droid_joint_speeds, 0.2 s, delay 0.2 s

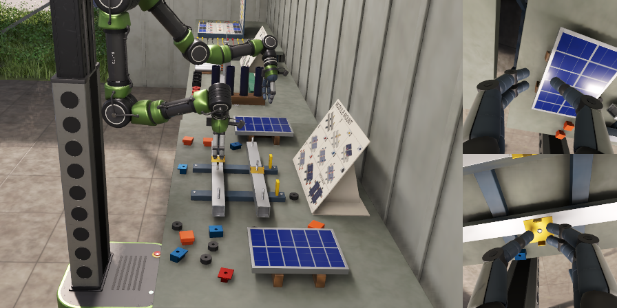R joints 12 -7 116 43 -110 96, 409 -219 123, 0 0 -100, -6 -100 0, 19, tips 0 -18 145, 12 19 146, -12 17 146. L joints 21 34 64 40 -102 88, 643 364 143, 0 0 -100, 20 -98 0, 33, tips 0 26 145, 12 -25 147, -12 -25 147. Torso joints 725. Base. Camera 365 -1835 845, 5 91 -41, 100 -3 5

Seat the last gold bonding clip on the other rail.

[-0.01, -0.01, -0.15, -0.03, 0.12, -0.10, 0.84, 0.000, 0.000, 0.000, 0.000, 0.000, 0.000, 0.000, 0.000, 0.000, 0.00, 0.01, -0.02, 0.00, 0.01, 0.00, 0.73, 0.000, 0.000, 0.000, 0.000, 0.000, 0.000, 0.000, 0.000, 0.000, -0.001, 0.000, 0.000, 0.00]
